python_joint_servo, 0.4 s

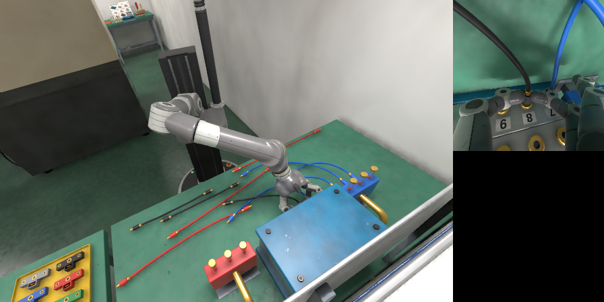R joints 15 63 70 95 -91 51 -42, 658 391 54, 32 37 -87, -33 91 26, 10, tips 0 -19 159, 30 93 177, 0 14 160, -30 93 177. Torso joints 681. Base. Camera 1047 119 811, -72 3 -70, 16 98 -12
arm.servo_j([0.256, 1.096, 1.222, 1.650, -1.584, 0.886, -0.725])
arm.gripper.move(0.010)
arm.move_thumb(0.000, -0.019, 0.159)
arm.move_index(0.030, 0.093, 0.177)
arm.move_middle(0.000, 0.014, 0.160)
arm.move_ring(-0.030, 0.093, 0.177)
torso.move(0.681)
base.move(0.000, 0.000, 0.000)

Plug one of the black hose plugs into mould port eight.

arm.servo_j([0.250, 1.100, 1.219, 1.635, -1.583, 0.886, -0.734])
arm.gripper.move(0.000)
arm.move_thumb(0.000, 0.000, 0.147)
arm.move_index(0.030, 0.095, 0.176)
arm.move_middle(0.000, -0.014, 0.141)
arm.move_ring(-0.030, 0.093, 0.176)
